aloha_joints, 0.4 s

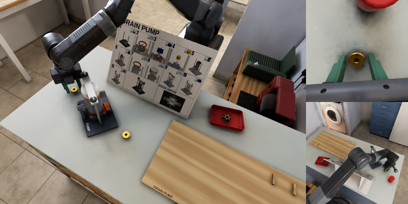R joints 26 69 46 0 65 -79, 652 -359 18, 0 0 -100, -80 60 0, 42. Torso joints 539. Base. Camera 962 153 646, -55 -22 -80, -48 88 9
[0.450, 1.201, 0.809, -0.003, 1.131, -1.379, 0.38, 0.539, 0.000, 0.000, 0.000]

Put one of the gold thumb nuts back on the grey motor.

[0.449, 1.203, 0.805, -0.002, 1.135, -1.378, 0.18, 0.539, 0.000, 0.000, 0.000]
